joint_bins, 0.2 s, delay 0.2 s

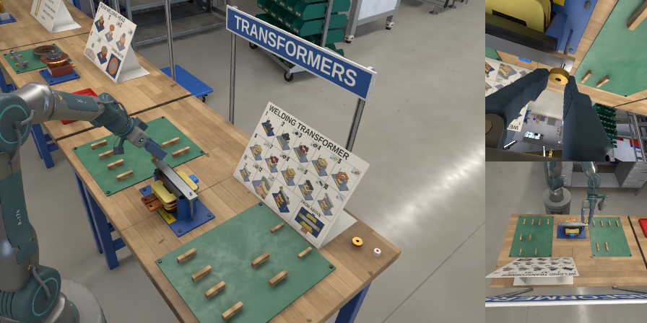R joints -40 9 115 -41 33 67, 510 289 151, 59 2 -81, -5 100 -1, 30. Torso joints 35. Base. Camera 124 -666 929, 48 61 -63, 81 -59 4

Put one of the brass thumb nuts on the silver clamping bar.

128 129 129 126 126 131 59 128 128 128 128
